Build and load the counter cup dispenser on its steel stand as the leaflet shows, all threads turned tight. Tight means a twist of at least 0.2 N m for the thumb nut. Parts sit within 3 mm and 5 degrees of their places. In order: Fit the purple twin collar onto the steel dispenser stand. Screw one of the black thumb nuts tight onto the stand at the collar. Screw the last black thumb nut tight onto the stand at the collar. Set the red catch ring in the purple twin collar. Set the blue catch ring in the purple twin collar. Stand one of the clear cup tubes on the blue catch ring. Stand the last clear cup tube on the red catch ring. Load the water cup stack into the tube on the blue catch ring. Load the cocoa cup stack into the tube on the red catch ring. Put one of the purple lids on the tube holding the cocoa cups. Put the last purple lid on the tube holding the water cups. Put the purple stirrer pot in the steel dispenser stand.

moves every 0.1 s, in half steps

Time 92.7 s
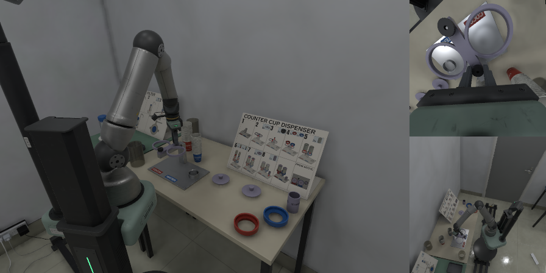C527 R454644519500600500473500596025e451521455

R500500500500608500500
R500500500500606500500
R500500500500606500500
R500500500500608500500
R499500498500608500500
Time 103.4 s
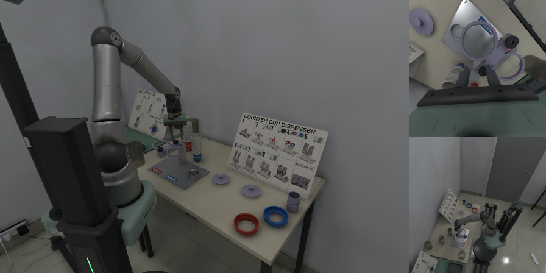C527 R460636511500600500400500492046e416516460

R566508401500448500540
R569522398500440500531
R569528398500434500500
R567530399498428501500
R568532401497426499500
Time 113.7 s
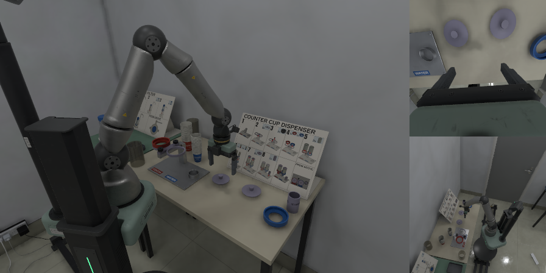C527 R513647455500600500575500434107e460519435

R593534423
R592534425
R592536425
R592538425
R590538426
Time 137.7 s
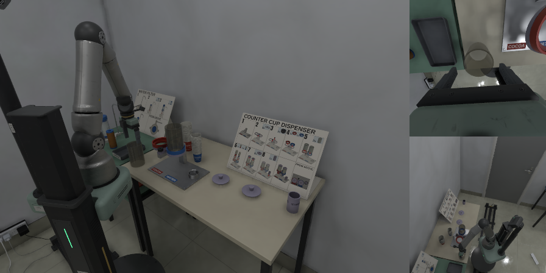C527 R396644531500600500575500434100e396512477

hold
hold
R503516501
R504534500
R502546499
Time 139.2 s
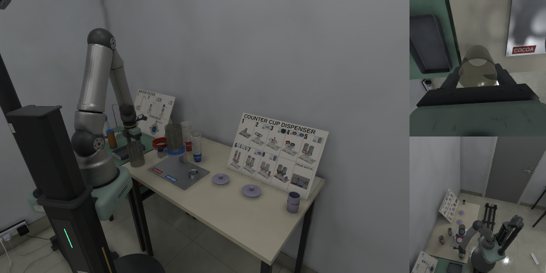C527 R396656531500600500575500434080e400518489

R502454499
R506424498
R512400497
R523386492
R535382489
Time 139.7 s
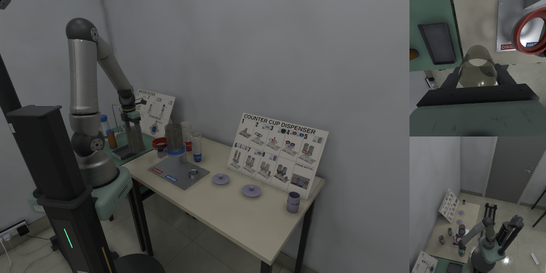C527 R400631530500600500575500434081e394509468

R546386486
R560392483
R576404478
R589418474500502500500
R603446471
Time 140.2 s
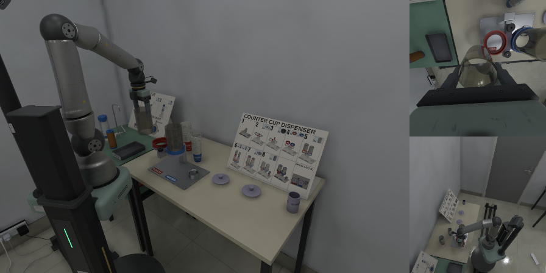C527 R420604524499600501575501434081e384506451

R607480466
R583524475
R548554486
R522554495
R507538497
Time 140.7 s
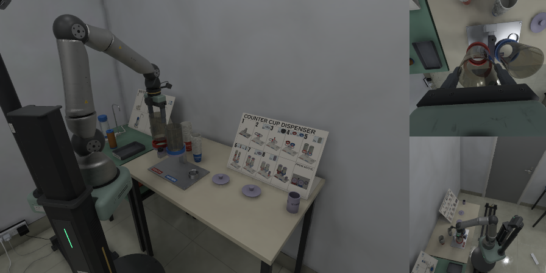C527 R436613519499600500575500434081e391507455

R500518500
hold
hold
hold
R500502500
R500506500
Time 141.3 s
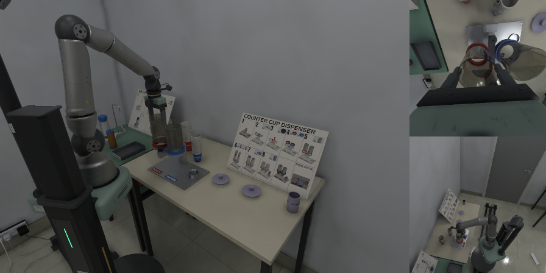C527 R436615519500600500575500434081e392507456

R502508499
R502510499
R499510498
R500510500
R500508500
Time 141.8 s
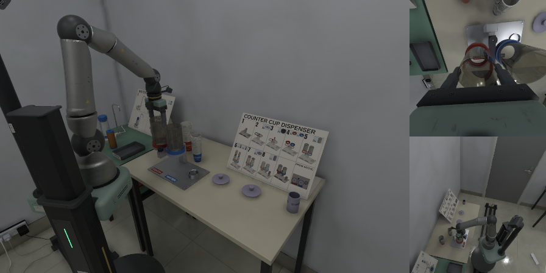C527 R436618519500600500575500434081e393507458

R500508500
R500510500
R500510500
R500508500
R500508500
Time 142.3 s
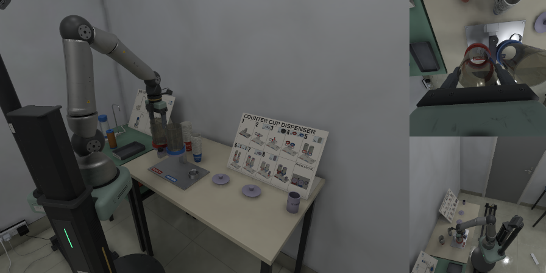C527 R436620519500600500575500434081e394508459

R500508500
hold
hold
R500502500500500500512
hold
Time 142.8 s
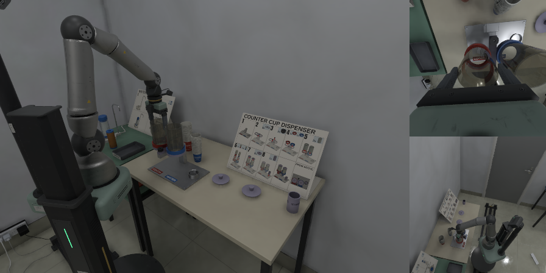C527 R436621519500600500575500434092e395508459

hold
hold
R500496500
R500478500
R503454501
R515432504500504500500
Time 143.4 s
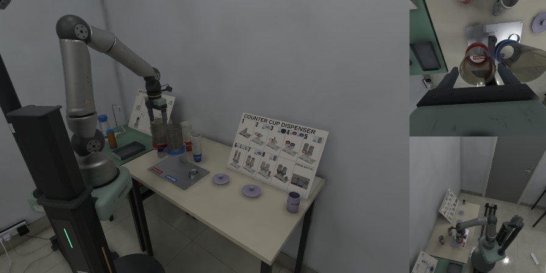C527 R437614519500600500575500433093e392507457

R537422510500508500500
R573450523500514500500
R603490531498520501460
R615526535498524501460
R610548533500526500460
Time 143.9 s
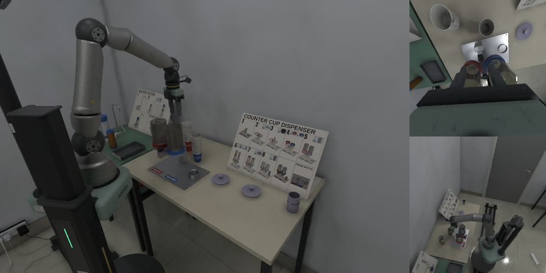C527 R461609526499600500562500421050e403510465

R600568530502526499460e590538557
R591582528502524499474e586544552
R568588521501520497500e571544548
R546586515501516497500
R526568509502510499500
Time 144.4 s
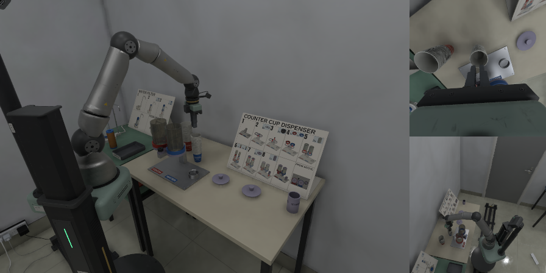C527 R480630532499600500545500411008e424522479

R510546502500506500500
R503522501
hold
hold
hold
R499514498
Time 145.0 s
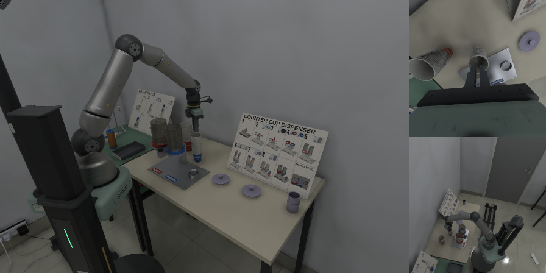C527 R481635532499600500544500410008e427524481

R500530496
R500540496
R499542498
R498536501
R500526500
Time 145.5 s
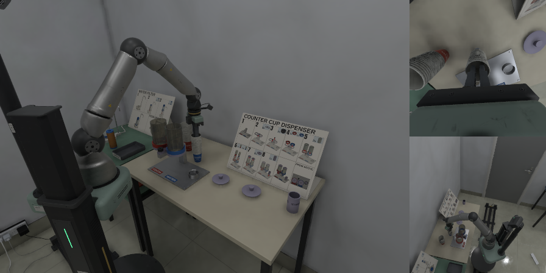C527 R481645532499600500544500410008e431528484

R500514500
R500504500501500497520
R500498500
R500496500500500500500
hold
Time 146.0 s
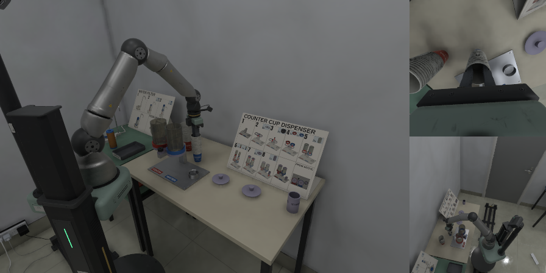C527 R481646532500600500544500410023e431528485

R500496500
R500480500
R500460500
R499432498500496500500
R498410496500492500500
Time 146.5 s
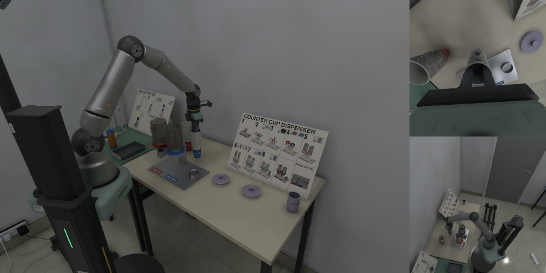C527 R481637531500600500545500411023e428524482

R496394495500490500500
R492386492500488500500
R490384487500486500500
R488384483500486500500
R485388480498484501500
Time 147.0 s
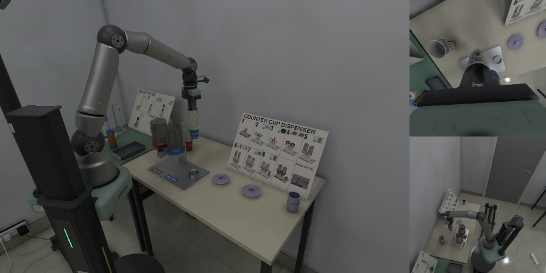C527 R479606528501600501555500417023e415515471

R480390474498484501500
R475392467501484502500
R469394459501484502500
R462404449500484500500
R454416439498486501500
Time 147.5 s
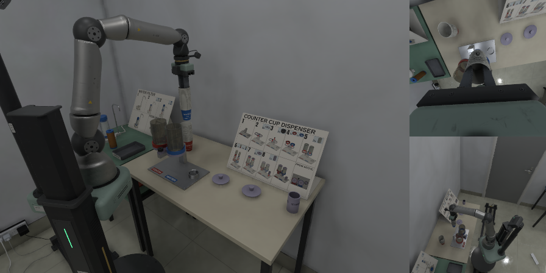C527 R471576518500600501568501427023e401509460

R445440428498488501500
R442470423500488500500
R453508437500490500500
R470540461498494501500
R488544481
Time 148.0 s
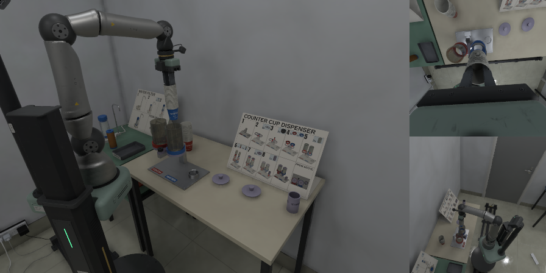C527 R458570502500600501575500433023e385506448

R494530492
R499516498
hold
hold
hold
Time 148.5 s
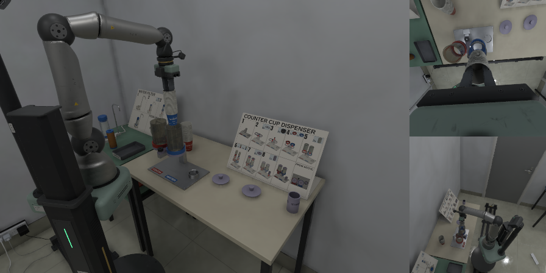C527 R457576500500600500575500434023e384506447

R500516500
R500534500
R500552500
R498566501
R500574500
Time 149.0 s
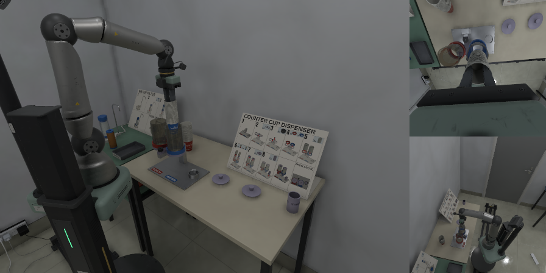C527 R457589500500600500575500434023e386506448

R500576500
R500576500
R500578500
R500576500
R500572500
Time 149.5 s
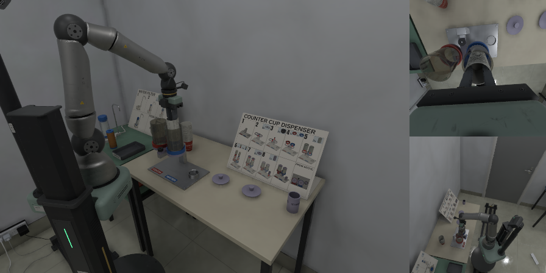C527 R457611500500600500575500434023e393507453

R500560500
R500544500
R500532500
R500526500
R500520500
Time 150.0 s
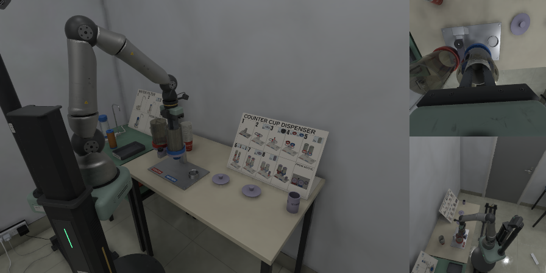C527 R457622500500600500575500434023e399508457

R500516500
R499510498
R500504500
hold
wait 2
R500500500500500500497
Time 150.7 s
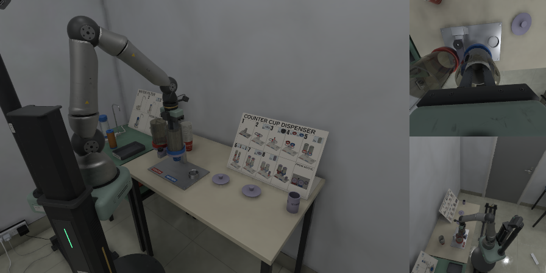C527 R457624500500600500575500434023e400508458

hold
R500500500500500500497
hold
R500500500500500500497
hold
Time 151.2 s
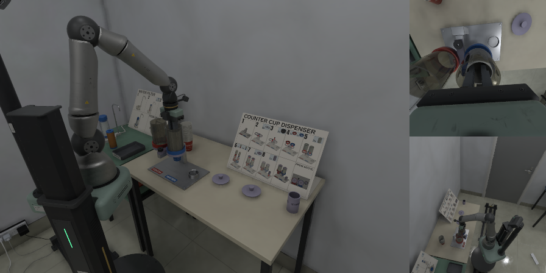C527 R457624500500600500575500434015e400508458

R500500500500500500497
hold
R500490500
R500470500
R502442504
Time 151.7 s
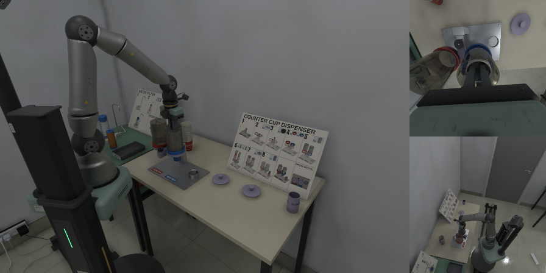C527 R457621500500600500575500434012e399508457

R501416513
R505426541
R511464585
R515502614500500500509e560516552
R515526620
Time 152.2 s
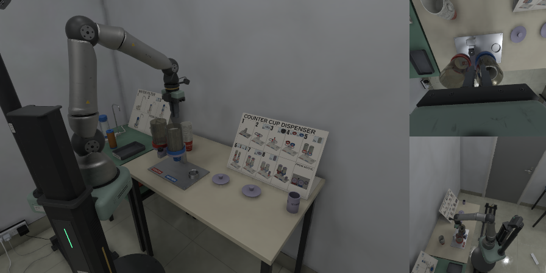C527 R459607517500600500575500434021e401509460

R516538617
R514546618
R513552614500498500500
R514556612
R515558605
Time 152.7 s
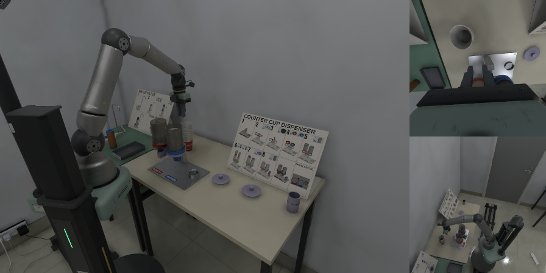C527 R463620549500600499575500434021e418520482

R512556593
R509548570
R507538545
R503522523
R501510508
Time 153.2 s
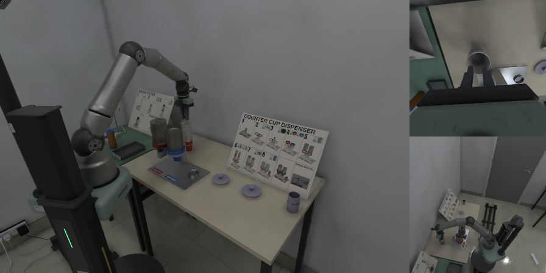C527 R465631566500600500575500434021e425531496

hold
hold
R500500500
R502508499
R501522497
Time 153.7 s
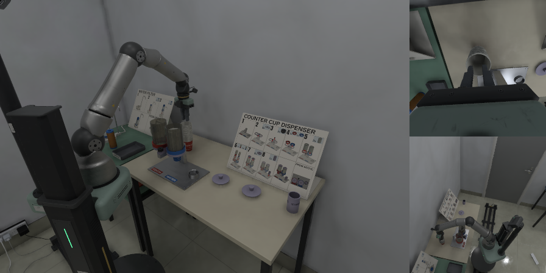C527 R465633566500600500575500434021e425532496

R500534496
R501540497
R502538499
R500532500
R500520500
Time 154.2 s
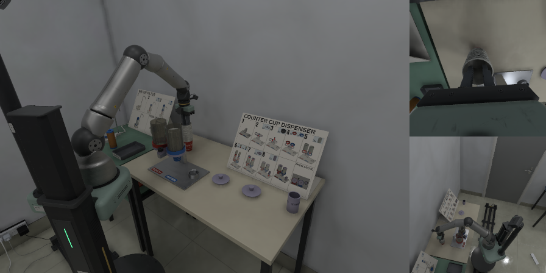C527 R466642565500600500575500434021e427535499

hold
R500500500500500500520
hold
R500498500
hold
R500488500
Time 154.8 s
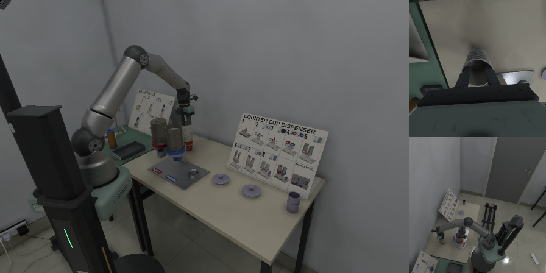C527 R466643565500600500575500434036e427535499

R500470500
R498442496
R498414494
R493396490e481462460
R489388485
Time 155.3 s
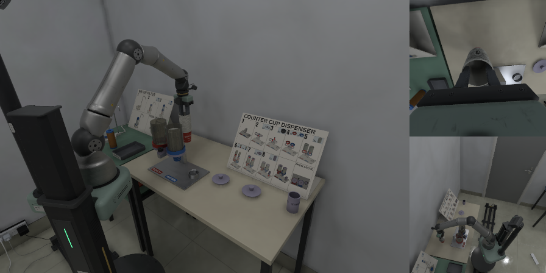C527 R465624564500600500575500434037e423528493

R485384476
R478384470
R476390460
R471394454
R465398445
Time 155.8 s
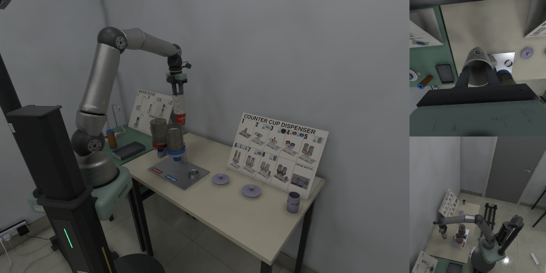C527 R459593554500600500575500434037e412516479

R459404437
R456412430
R451420423
R448434416
R443450409
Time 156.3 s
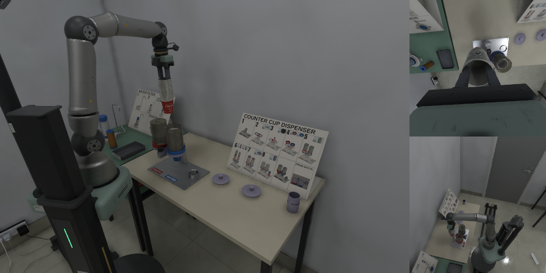C527 R446569534500600500575500434037e394508459

R447478418
R459512435
R475532458
R489532479
R497522493
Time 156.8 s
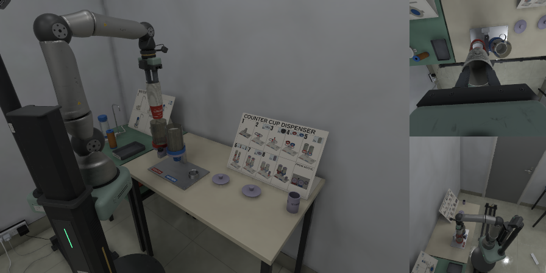C527 R436571519500600500575500434037e382506447

R500510500
hold
hold
hold
R499516498
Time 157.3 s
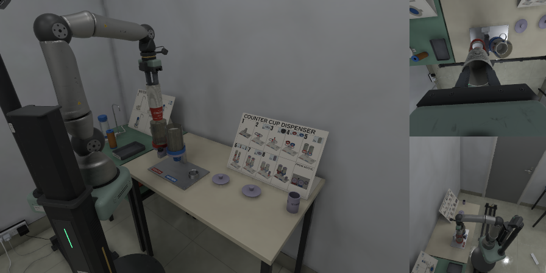C527 R436573519500600500575500434037e382506447

R499536498501502502500
R500556500
R500570500500500500500
R500578500
R500580500
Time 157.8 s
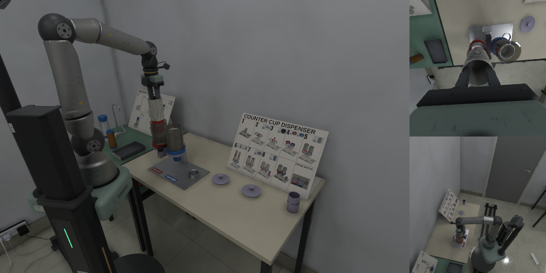C527 R436591519499600500575500434037e384506449

R500582500
R500582500
R500580500
R500578500
R499566498
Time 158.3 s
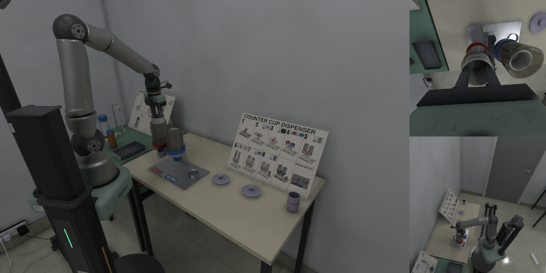C527 R436614519499600500575500434037e391507456

R499550498
R500536500
R500528500
R500522500
R500518500
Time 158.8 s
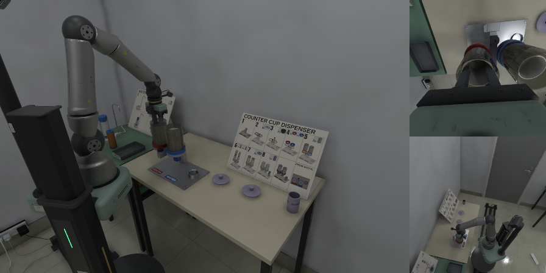C527 R436623519499600500575500434037e395508460

R500510500
hold
R500502500
hold
R500502500500500500497
hold
R500502500500500500497
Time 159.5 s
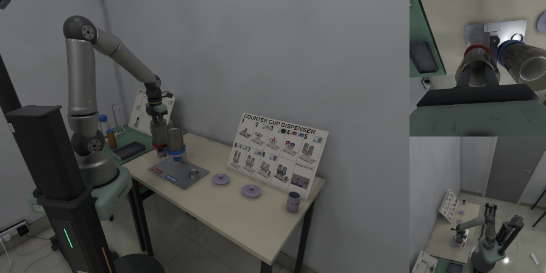C527 R436624519500600500575500434033e396508461

hold
R500500500500500500497
hold
R500496500500500500497
R500478500
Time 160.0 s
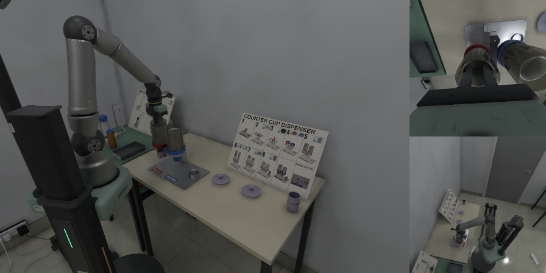C527 R436624519500600500575500434025e396508461

R503454501
R510426502
R524414505
R564440511
R605480515500502500513
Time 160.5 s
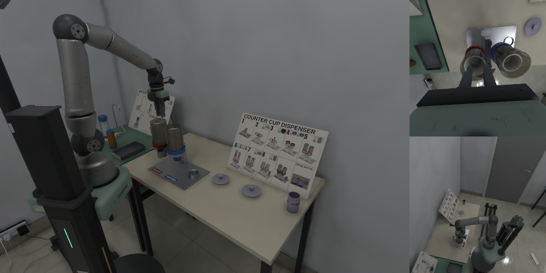C527 R443606520500600500575500434025e393507457

R623516512
R621536502500500500500e585524544
R618550490
R614558481
R604566472
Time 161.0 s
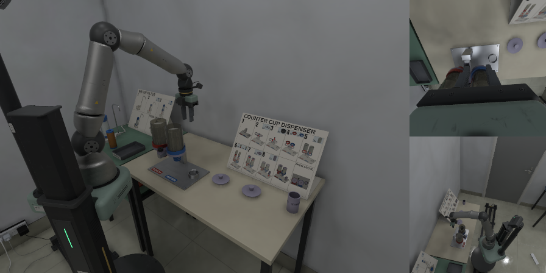C527 R476616519499600500574501433038e415514468

R600572463
R590578452
R581582445
R571586437
R561588430
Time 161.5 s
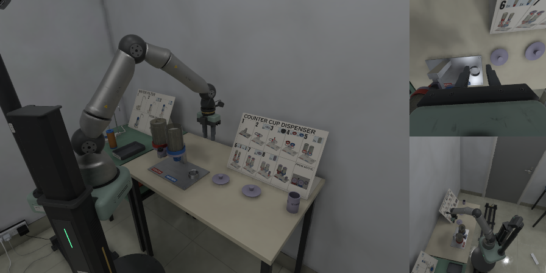C527 R500637506499600500574501433038e436525471

R550590424
R541590423
R526586430
R516578441
R507560462
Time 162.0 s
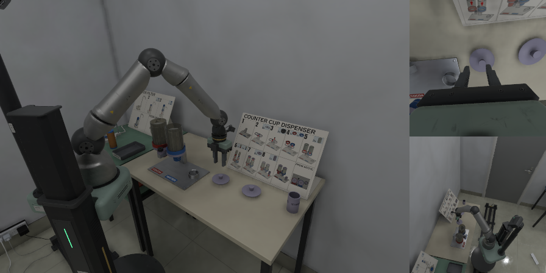C527 R509659487499600500574501433038e451537466

R503540481
R501520493
hold
R500500500
hold
R498502501
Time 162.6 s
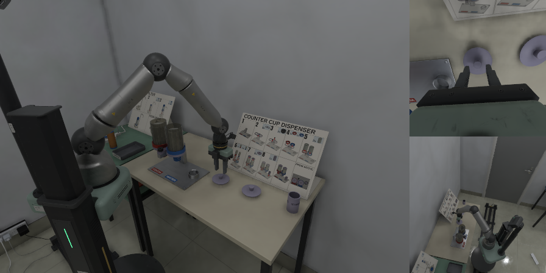C527 R510667483500600500574500433038e454540466

R498510501
R499522498
R499530498
R500532500
R500528500
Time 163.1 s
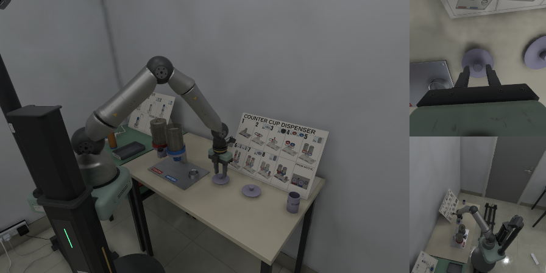C527 R510673483500600500574500433038e457543467

R500520500
hold
R500502500500500500462
hold
hold
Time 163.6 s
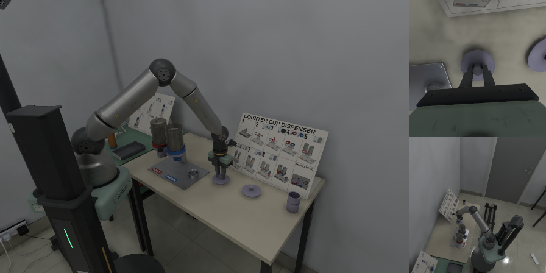C527 R510676483500600500574500433022e458545467

hold
R500498500
R499480503
R499458507
R496432521
R492414536
